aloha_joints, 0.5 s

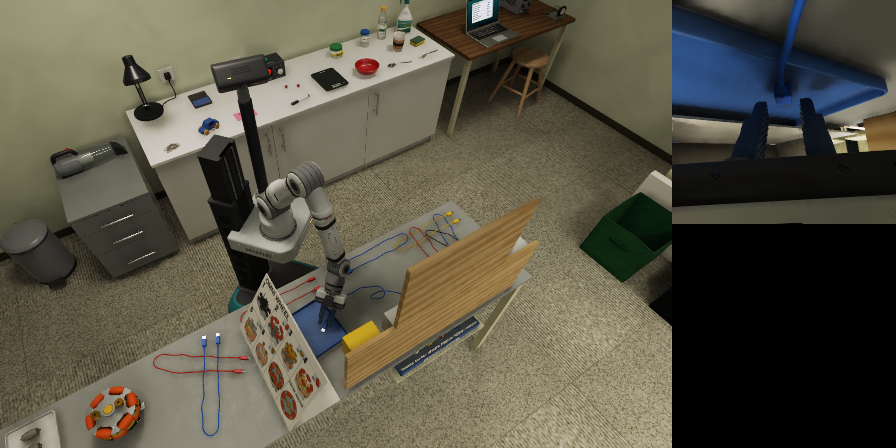R joints 29 32 129 -99 39 153, 409 -353 33, 0 -71 -71, 100 0 0, 28. Torso joints 420. Base. Camera 675 -973 1481, -21 59 -78, 95 33 -1
[0.510, 0.561, 2.251, -1.727, 0.676, 2.671, 0.25, 0.420, 0.000, 0.000, 0.000]

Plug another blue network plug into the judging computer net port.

[0.515, 0.583, 2.251, -1.753, 0.662, 2.694, 0.25, 0.420, 0.000, 0.000, 0.000]
